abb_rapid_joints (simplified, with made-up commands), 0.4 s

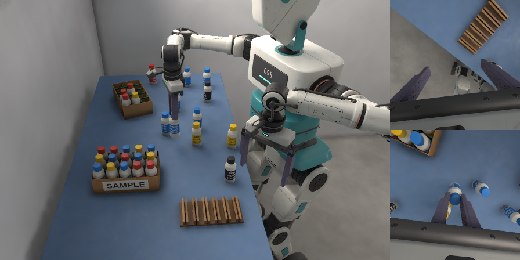R joints 93 39 -79 101 -85 103 70, 454 -168 163, 0 0 -100, -12 -99 0, 26. L joints 144 64 -126 119 115 -92 74, 361 300 214, 0 0 -100, 42 -91 0, 128. Torso joints 365. Base. Camera 872 880 919, -35 -72 -60, -90 44 0
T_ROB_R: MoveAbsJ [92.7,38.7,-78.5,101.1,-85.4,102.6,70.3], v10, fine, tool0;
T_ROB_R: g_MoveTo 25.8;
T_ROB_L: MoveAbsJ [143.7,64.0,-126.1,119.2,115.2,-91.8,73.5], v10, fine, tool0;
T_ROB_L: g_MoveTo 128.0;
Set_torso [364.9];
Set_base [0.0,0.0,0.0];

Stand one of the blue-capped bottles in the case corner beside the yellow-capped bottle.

T_ROB_R: MoveAbsJ [109.1,43.5,-87.1,96.1,-74.3,104.3,62.1], v300, fine, tool0;
T_ROB_R: g_MoveTo 0.3;
T_ROB_L: MoveAbsJ [143.8,63.9,-126.0,119.1,115.4,-91.9,73.6], v10, fine, tool0;
Set_torso [363.6];
Set_base [-0.1,0.0,0.0];
